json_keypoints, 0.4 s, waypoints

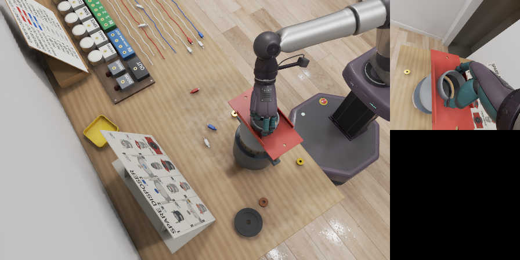R 634 -28 290, 0 0 -100, 53 85 0, 79, tips 15 1 124, 24 95 125, 6 95 125, -10 43 56, -22 42 51. Base. Camera 1023 260 1207, -18 -37 -91, -85 53 -5
{"arm": {"points": [634.6, -27.3, 410.3, 607.9, -69.6, 290.5, 660.7, 14.4, 290.1], "thumb": [14.9, 0.7, 124.4], "index": [24.3, 94.8, 125.4], "middle": [6.1, 95.1, 125.1], "ring": [-10.0, 42.9, 55.9], "little": [-21.9, 42.1, 50.7]}, "base": [0.0, 0.0, 0.000]}

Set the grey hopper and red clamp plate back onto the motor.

{"arm": {"points": [634.1, -27.4, 403.5, 611.7, -63.6, 283.6, 656.6, 8.0, 283.4], "thumb": [18.7, 53.9, 114.3], "index": [21.9, 66.3, 124.4], "middle": [6.0, 67.0, 121.0], "ring": [-10.3, 42.3, 56.2], "little": [-21.4, 41.7, 51.0]}}
